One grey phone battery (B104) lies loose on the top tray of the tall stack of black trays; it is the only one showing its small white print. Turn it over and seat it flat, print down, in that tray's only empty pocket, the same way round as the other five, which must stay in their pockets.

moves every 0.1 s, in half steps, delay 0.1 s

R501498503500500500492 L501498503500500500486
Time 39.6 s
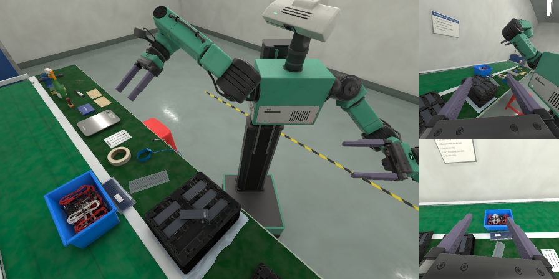C544 R434582384440550437434513574080e518563369 L592603338401507509507471596080e665636393

R498496499503498508500 L495502498496498500500
R493492495506494520485 L484510491487496501471
R489484486511488535500 L475514487479496502500
R487478479515484546493 L470518484475494502485
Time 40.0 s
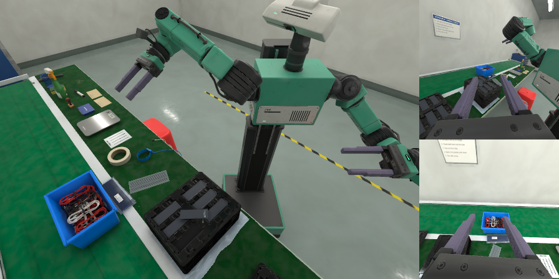C544 R433581383437545437430503572065e518564369 L589605336400507507505478597051e664637393

R488470468520482555500 L468518484475492502500
R489464460523478563500 L469518486475494502500
R494470469518482549500e504534482 L478514490481496503500
R499486488507492523500e482544481 L491506496491498500500
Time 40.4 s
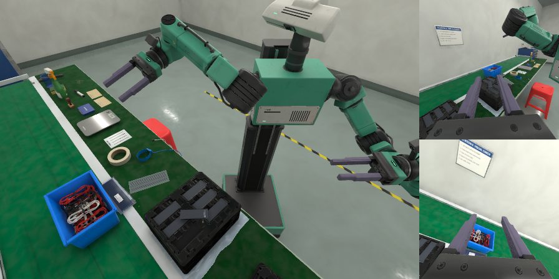C544 R431575375431527432428463558058e522568366 L583609332400506501501497600036e660641392

Re471548483
Re469548486
R500488489506494516492e482546487 L492504499496498500485
R504470462519484546500e499546488 L477512492484494502500
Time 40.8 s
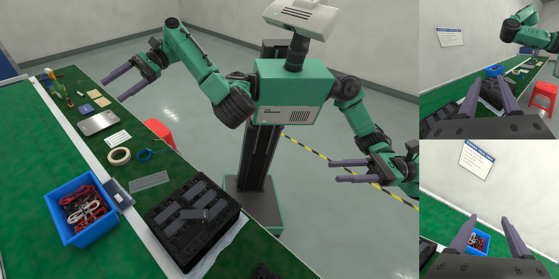C544 R430574374431524432429456556058e516578362 L582610332400506500500499600036e659641392

R508458442527476567500 L468518488478494501500
R514456434530474570500 L466520487474494499500
R520460430530472570500 L465520489474492499500
R527464429530470570500 L465522491474492499500
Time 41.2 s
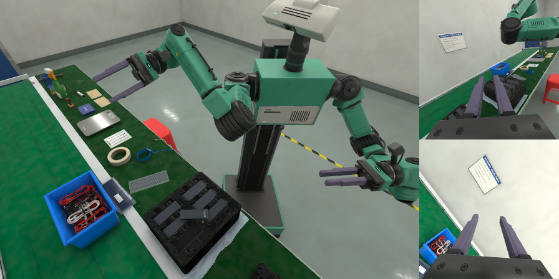C544 R433565360437507423453417531050e517588360 L575614329400505495496516599021e655644392

R534472428531472568500 L466522494474494499500
R540480426534472567500 L466522494474494499500
R547488424536470566500 L464522493475492498500
R550498426536470566500 L463520495475492498500
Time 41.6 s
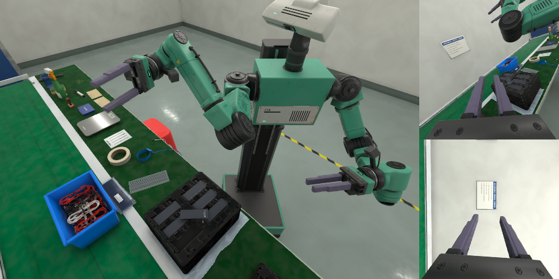C544 R439560345452499413493400505050e518596359 L568619327401504490492533594021e651648393

R553508429536468566500 L463520499475492498500
R554518432537468565500e484550506 L463522499475492498500
R555530435538468563500e480550511 L464522502476492496500
R556540437540466564500 L464520502476494496500
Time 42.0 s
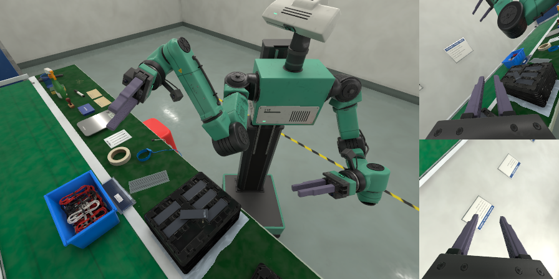C544 R452563326475509404550416479050e515606360 L558624326402504482487553584021e646651396

R556548444540466564500 L463520503476494496500
R555558450539466561500 L464520506476492496500
R552566457539464559500 L466518507476492496500
R549570465539462559500e458550530 L467520510476492494500
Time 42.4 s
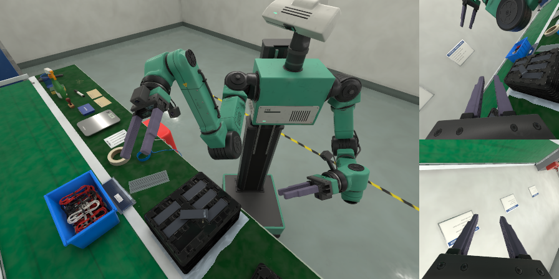C544 R464575314491531405587457478050e512615363 L550629326403503476485569571021e641654398

R545578472539462559500e430560550 L467518510476492494500
R539586480540460557500e421552559 L467516511476492494500
R535590489542458554500e428534558 L468516512475492493500
R534590498542456554500e437518553 L469516515475494493500
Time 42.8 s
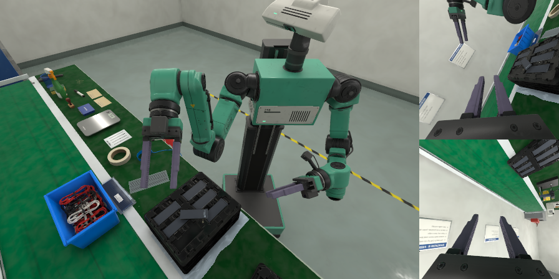C544 R473594307498557418600505500050e499627372 L542633328405503469484581556021e637656402

R533592504543454552500e442510551 L472514514476494494500
R530594511542454549500e442498553 L476514515477492492500
R526594520542452547500e435484559 L475512517477492492500
R522592529543450545500e432466560 L474510519477492492500
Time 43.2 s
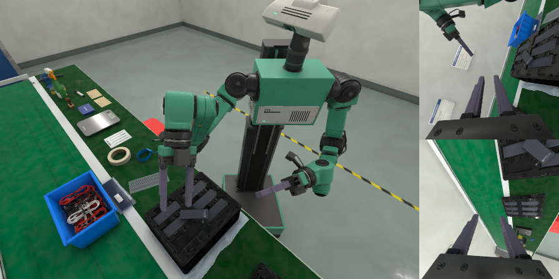C544 R479613308496577437588533535050e486629384 L536637330406502465486590542021e634658406

R518594539545448542500e436452555 L477510518475492491500
R518594548546446540500e447446546 L481510518475492491500
R516592553546446536500e460446535 L483508519477492492500
R513590560547446532500e472452523 L489504515484494493500
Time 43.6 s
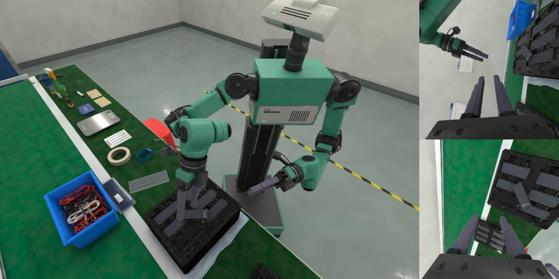C544 R484637317485593468546536581050e472620396 L530640334409501458491597521021e631659410

R506568551536460523500e486472511
R502530525516482509500
R504504506
hold
